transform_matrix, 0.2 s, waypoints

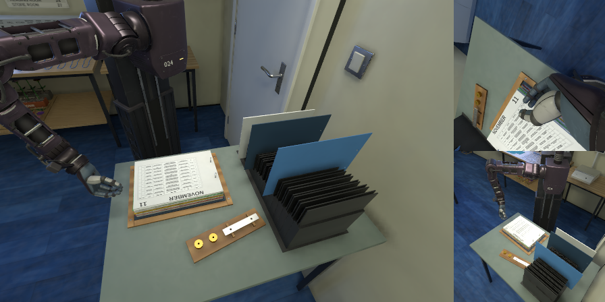R 232 -388 109, 81 56 -19, 2 -35 -94, 12, tips 13 28 104, 17 52 105, 4 52 105, -10 52 102, -24 54 92. Base. Camera 703 -518 660, -39 61 -70, 81 59 6
matrix: 0.592 0.017 0.806 0.232 -0.752 -0.349 0.559 -0.388 0.291 -0.937 -0.194 0.109; gripper: 0.012; thumb: 0.013 0.028 0.104; index: 0.017 0.052 0.105; middle: 0.004 0.052 0.105; ring: -0.010 0.052 0.102; little: -0.024 0.054 0.092
base: 0.000 0.000 0.000

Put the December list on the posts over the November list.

matrix: 0.566 0.162 0.809 0.247 -0.705 -0.414 0.576 -0.368 0.428 -0.896 -0.120 0.132; thumb: 0.013 0.027 0.104; index: 0.017 0.051 0.105; middle: 0.004 0.053 0.105
base: 0.000 0.000 0.001
